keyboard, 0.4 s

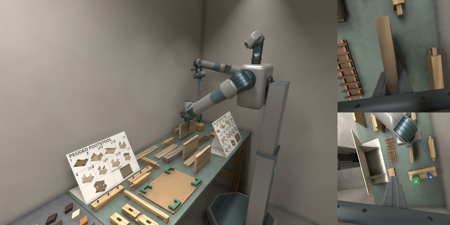R 318 360 1868, 13 95 -27, -50 30 81, 0. L 184 742 1768, -1 100 0, -75 -1 66, 18. Base. Camera 823, 0 31 95, 100 -1 0

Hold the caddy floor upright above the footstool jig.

L> a5 r72 w2 x18
